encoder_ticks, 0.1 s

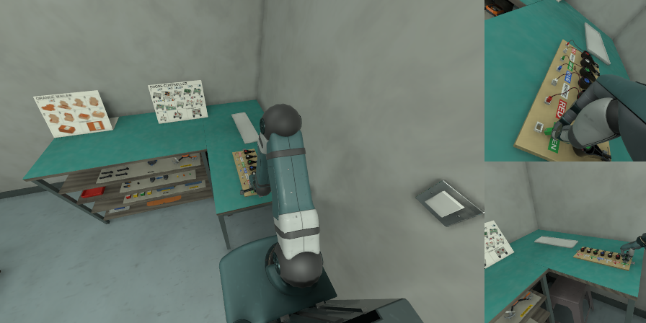R joints 5 43 137 -39 9, 482 -17 35, 6 9 -99, 98 -21 3, 0, tips 15 42 125, 17 51 125, 7 45 62. Torso joints 707. Base. Head -14 49. Camera 16 154 836, 64 -16 -75, -25 -97 0
2106,2543,3603,1599,2152,0,15,42,125,17,51,125,7,45,62,707,0,0,2048,1884,2605

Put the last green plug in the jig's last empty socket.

2092,2544,3619,1540,2055,0,16,50,122,18,42,123,7,45,63,707,0,0,2048,1884,2605
